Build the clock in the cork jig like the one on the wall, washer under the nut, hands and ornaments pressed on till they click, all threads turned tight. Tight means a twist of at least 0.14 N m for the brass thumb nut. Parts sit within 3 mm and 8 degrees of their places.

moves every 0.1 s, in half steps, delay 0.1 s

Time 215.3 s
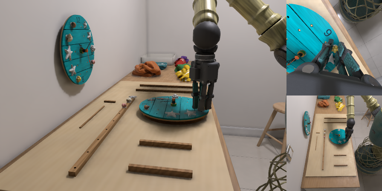C516 R546564438500600501543500410016e570437533

hold
R500500500
hold
hold
R500504500
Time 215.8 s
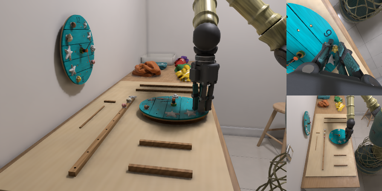C516 R546565438500600501543500410016e570437533

R500506500
R500508500
R500508500
R500512500500500500500
R500514500
R500516500
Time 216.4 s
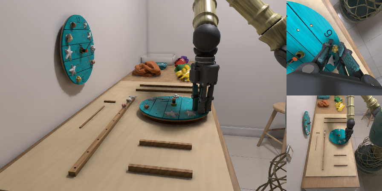C516 R546566438500600500544500410016e570437533

R500520500
hold
hold
hold
R502508501
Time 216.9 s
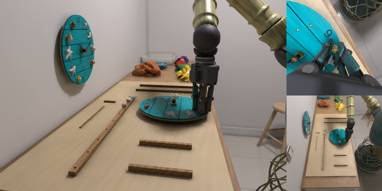C516 R546566438500600499544499410016e570437533

R501502502
R501500502
Re496502501
R502500501
R502500501500500500519
